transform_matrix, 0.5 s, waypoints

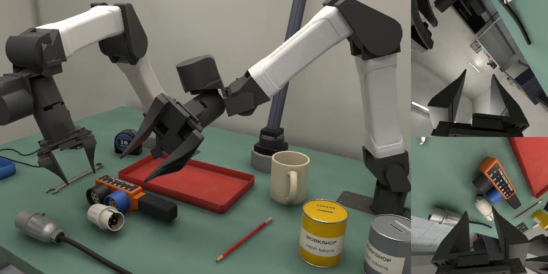R 435 -207 92, -10 34 -94, -83 48 27, 51. L 442 -39 158, 98 -1 -19, -10 80 -60, 54. Camera 870 395 438, -77 -53 -36, -57 82 0
right matrix: -0.544 -0.833 -0.102 0.435 -0.807 0.485 0.338 -0.207 -0.232 0.266 -0.936 0.092; gripper: 0.051
left matrix: -0.154 -0.105 0.983 0.442 -0.605 0.796 -0.010 -0.039 -0.781 -0.596 -0.186 0.158; gripper: 0.054

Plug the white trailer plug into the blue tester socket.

right matrix: -0.233 -0.962 -0.143 0.447 -0.879 0.146 0.454 -0.162 -0.416 0.232 -0.879 0.080
left matrix: -0.046 -0.001 0.999 0.364 -0.893 0.449 -0.041 -0.121 -0.448 -0.894 -0.022 0.144
